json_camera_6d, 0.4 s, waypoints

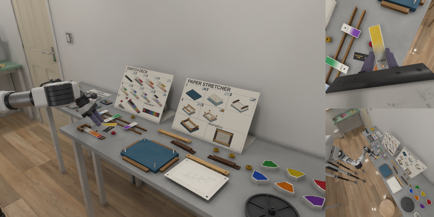R -334 72 1310, 56 78 29, -10 41 -91, 33. Base. Camera 680, -3 -91 -41
{"arm": {"position": [-0.334, 0.072, 1.310], "rotation": [0.822, -0.482, -0.303, -0.097, 0.406, -0.909], "gripper": 0.033}, "base": [0.000, 0.000, 0.000]}

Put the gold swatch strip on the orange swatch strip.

{"arm": {"position": [-0.397, 0.065, 1.359], "rotation": [0.691, -0.329, -0.644, -0.544, 0.349, -0.763], "gripper": 0.023}, "base": [0.000, 0.000, 0.000]}
